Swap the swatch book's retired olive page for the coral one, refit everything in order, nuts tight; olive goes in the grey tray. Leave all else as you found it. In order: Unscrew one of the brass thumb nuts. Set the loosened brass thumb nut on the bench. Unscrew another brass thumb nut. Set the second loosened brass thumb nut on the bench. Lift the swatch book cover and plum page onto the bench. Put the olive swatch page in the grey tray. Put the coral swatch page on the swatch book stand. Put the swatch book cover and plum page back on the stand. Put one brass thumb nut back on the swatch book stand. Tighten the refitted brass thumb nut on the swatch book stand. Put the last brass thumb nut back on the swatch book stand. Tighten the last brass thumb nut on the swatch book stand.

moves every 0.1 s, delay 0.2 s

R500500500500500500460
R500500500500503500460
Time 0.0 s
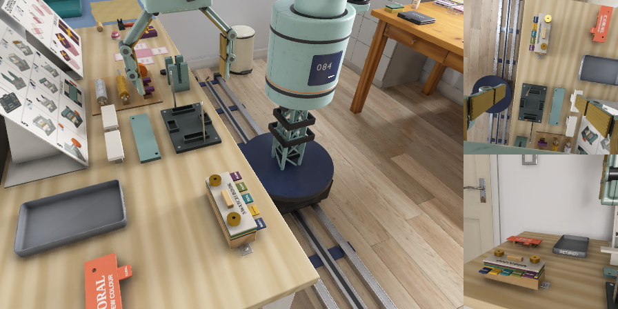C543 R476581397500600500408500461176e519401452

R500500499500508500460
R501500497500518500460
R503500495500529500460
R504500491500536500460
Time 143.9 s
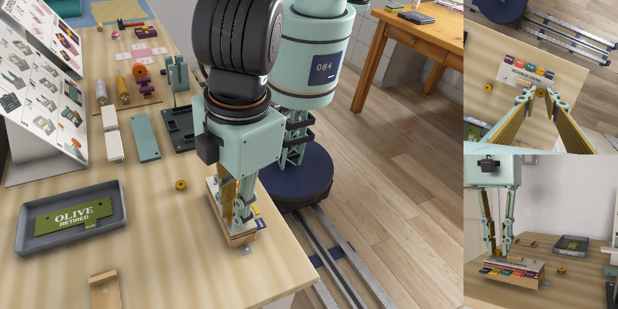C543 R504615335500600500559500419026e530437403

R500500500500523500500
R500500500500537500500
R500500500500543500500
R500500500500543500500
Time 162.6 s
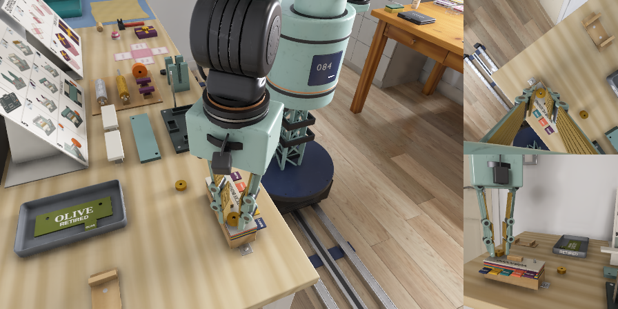C543 R504616335500600500413500550026e530438403

R500500500500542500500
R500500500500542500500
R500500500500542500500
R500500500500542500500
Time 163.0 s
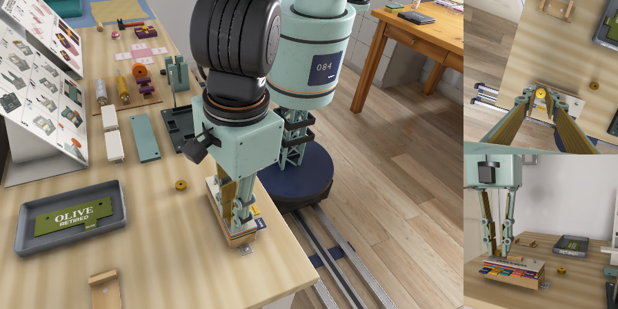C543 R504616335500600500458500591026e530438403

R500500500500542500500
R500500500500542500500
R500500500500541500500
R500500500500542500500
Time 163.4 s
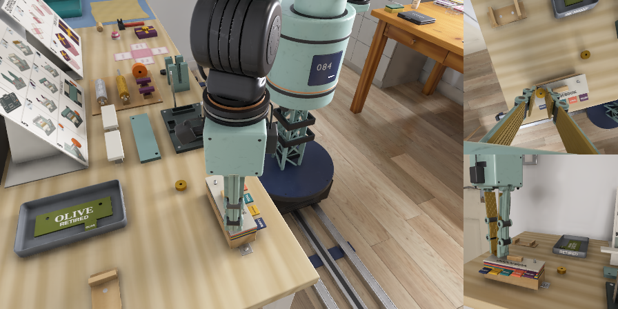C543 R504616335500600500517500599026e530438403

R500500500500542500500
R500500500500542500500
R500500500500537500500
R500500500500532500500
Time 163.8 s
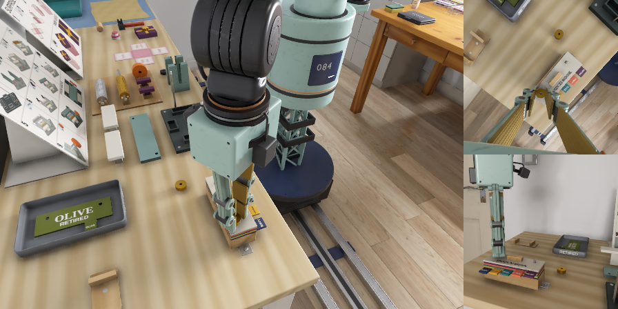C543 R504616335500600500570500571026e530438403

R500500500500524500500
R500500500500518500500
R500500500500511500500
hold
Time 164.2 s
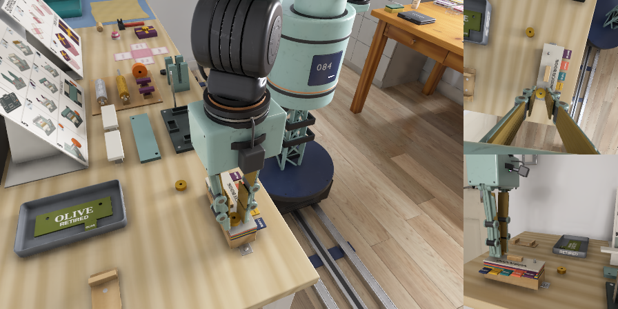C543 R504616335500600500593500538026e530438403

hold
R500500500500501500510
R500500500500501500507
hold
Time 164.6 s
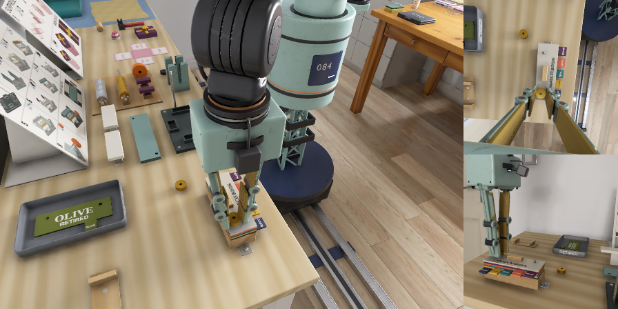C543 R504616335500600500595500532026e530438403

hold
R500499500
R500494500
R500487500
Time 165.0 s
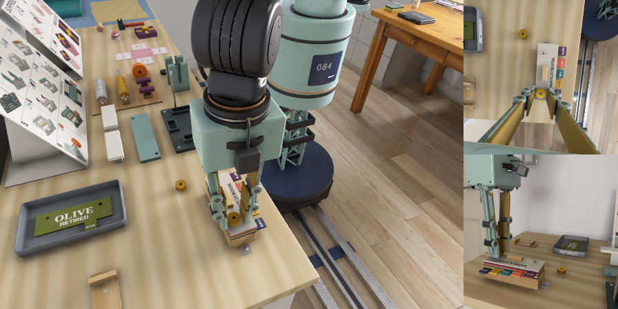C543 R504616335500600500595500531033e530438403

R500483500
R500484499500500500505
R500490500500497500500
R499496502500493500500
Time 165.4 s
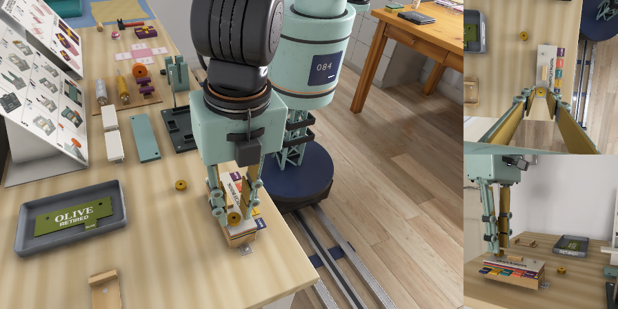C543 R504610335500600500595500531033e531434405

R495500506501484500500
R490500510501474500500
R485500516500468499500
R480500521500466499500
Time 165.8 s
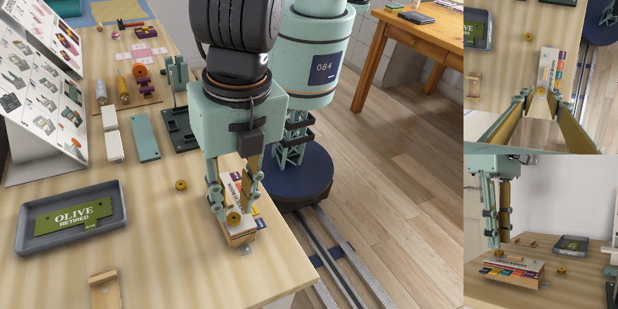C543 R503609336500600500589500546038e530433407

R476500525500465500500
R474500527500464500500
R474499529501465500500
R473500529501465501500
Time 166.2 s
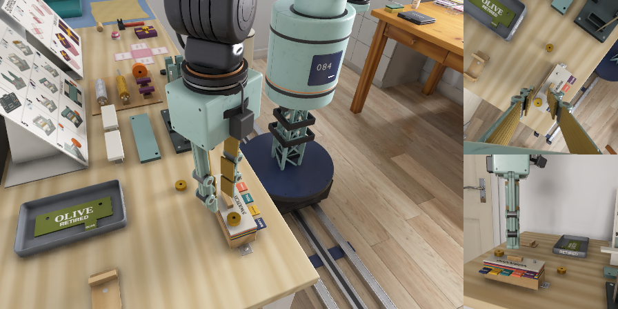C543 R495609345500600500556500583038e523430412

R474502528501465501500
R474504528501465501500
R475510527501465500500
R477517525501465500500
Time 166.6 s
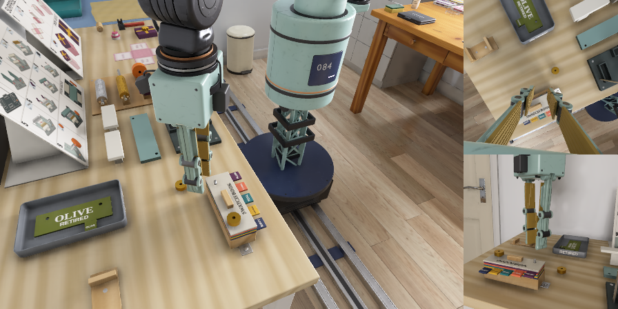C543 R483609357500600499508501600038e515428418

R480521521501466501500
R486522516501468501500
R491520510500475501500
R495518505500484501500
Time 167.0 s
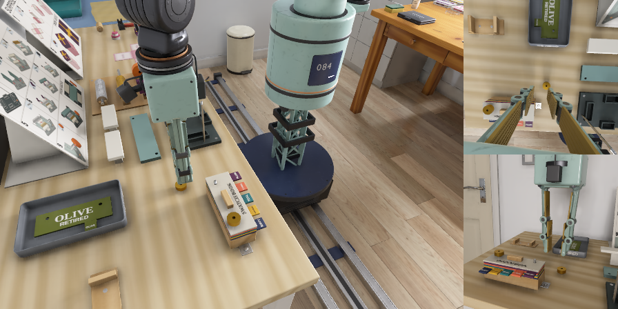C543 R474616366501600500460500591038e507432419

R499513501500493501500
R500509500
R500505500
hold
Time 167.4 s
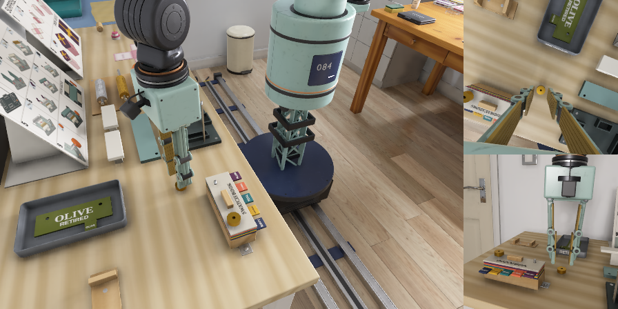C543 R473623368500600500442500581038e504436417

R500500500
hold
hold
R500504500
